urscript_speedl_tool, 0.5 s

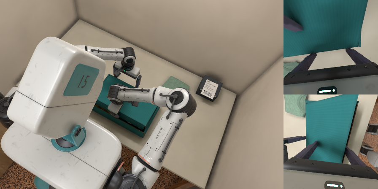R 14 1067 498, 14 96 24, -46 27 -84, 113. L 30 1114 671, 0 100 1, -88 0 48, 128. Base. Camera 1179, 9 88 47, 99 -11 0

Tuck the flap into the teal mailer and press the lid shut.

speedl(in_tool([0.000, 0.000, 0.004, -0.06, 0.00, 0.01]), a=5) # right
rq_move(32) # right
speedl(in_tool([0.000, 0.000, 0.000, 0.00, 0.00, 0.00]), a=5) # left
rq_move(0) # left
set_base([0.000, 0.000, 0.000])
